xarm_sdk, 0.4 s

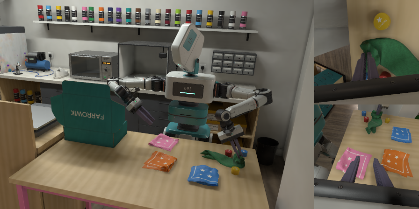R 398 -171 164, -1 76 -65, 100 1 -1, 41. L 447 357 58, -10 46 -88, 19 -86 -47, 6. Base. Camera 1768 224 747, -92 -24 -32, -27 96 4
right.set_servo_cartesian([398.2, -171.0, 163.7, -179.2, -49.8, 90.0])
right.set_gripper_position(273)
left.set_servo_cartesian([447.3, 357.5, 57.9, -152.0, -0.3, 12.6])
left.set_gripper_position(38)
base.move(0.0, 0.0, 0.0)

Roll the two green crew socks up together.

right.set_servo_cartesian([398.3, -171.0, 163.7, -179.2, -49.8, 90.0])
left.set_servo_cartesian([450.9, 333.1, 49.3, -139.9, -0.7, 9.2])
left.set_gripper_position(31)
base.move(0.1, 0.0, 0.0)
